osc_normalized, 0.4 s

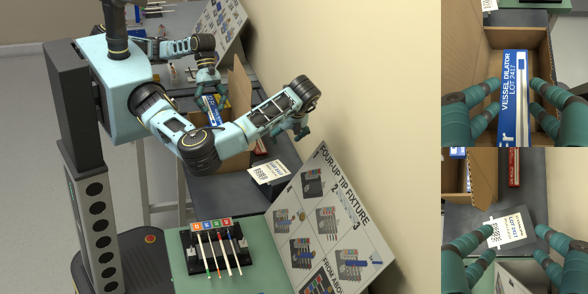R 390 -409 231, 12 41 -91, 96 -28 0, 51, tips 19 -34 131, 19 33 131, -19 33 131, -19 -33 131. L 329 -82 140, -16 -63 -76, -97 25 -1, 35, tips 19 26 131, 19 -25 131, -19 -27 131, -19 27 131. Base. Camera -372 -1390 1157, 38 68 -62, 88 -48 2

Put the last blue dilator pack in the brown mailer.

[0.000, 0.000, 0.000, 0.000, 0.000, 0.000, 0.09, 0.000, 0.000, 0.000, 0.000, 0.000, 0.000, 0.000, 0.000, 0.000, 0.000, 0.000, 0.000, -0.060, -0.225, -0.340, 0.000, 0.000, 0.000, 0.38, 0.000, 0.000, 0.000, 0.000, 0.000, 0.000, 0.000, 0.007, -0.001, 0.000, -0.006, 0.000, 0.000, 0.000, 0.000]
